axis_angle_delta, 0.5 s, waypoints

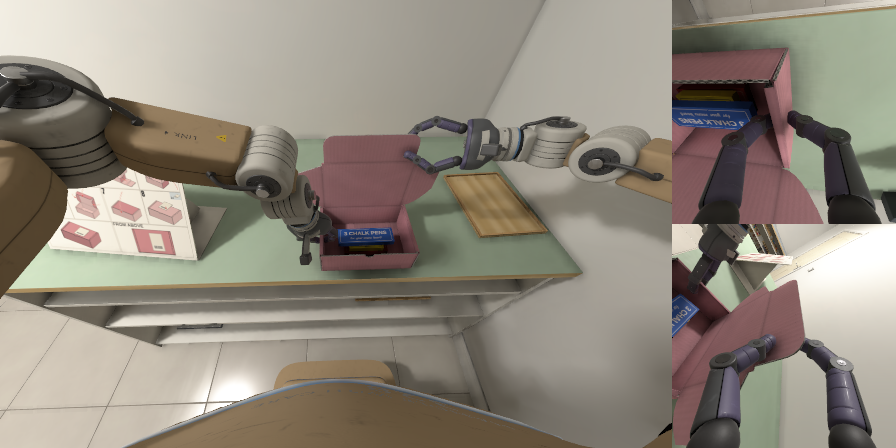R 513 -174 265, 28 94 -17, 48 1 88, 18, tips 0 -18 146, 0 17 147. L 430 23 56, 31 -17 -94, 5 99 -16, 3, tips 0 10 145, 0 -10 146. Base. Head -2 51. Camera 101 -4 524, 63 -2 -78, -3 -100 0

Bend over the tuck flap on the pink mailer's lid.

right position: -1.7 0.0 -1.1; rotation: -0.31 -0.94 0.11 34.2; gripper: 1.7; thumb: 0.0 0.0 0.0; index: 0.0 0.0 0.0
left position: 0.0 0.0 -0.3; rotation: 0.85 0.28 -0.45 0.9; gripper: 0.0; thumb: 0.0 -1.6 -0.8; index: 0.0 2.3 -1.2
base: 0.0 0.0 0.0
